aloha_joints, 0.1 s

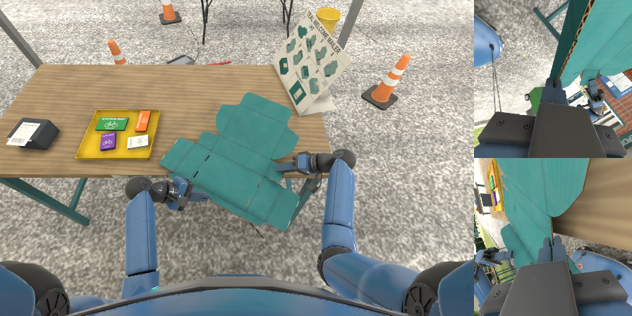R joints 16 10 85 51 -92 -16, 534 -164 858, 23 74 -63, 15 -66 -73, 6. L joints 11 -9 109 47 -94 45, 418 114 864, 19 -71 -68, 70 -39 60, 3. Torso joints 697. Base. Head 0 57. Camera 100 0 1609, 54 0 -84, 0 -100 0
[0.189, -0.148, 1.896, 0.823, -1.642, 0.786, 0.03, 0.277, 0.171, 1.479, 0.895, -1.599, -0.275, 0.07, 0.697, 0.000, 0.000, 0.000, -0.001, 1.002]

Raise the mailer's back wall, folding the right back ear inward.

[0.097, -0.195, 1.933, 0.800, -1.461, 0.941, 0.00, 0.225, 0.230, 1.451, 0.826, -1.524, -0.452, 0.00, 0.697, 0.000, 0.000, 0.000, -0.001, 1.001]
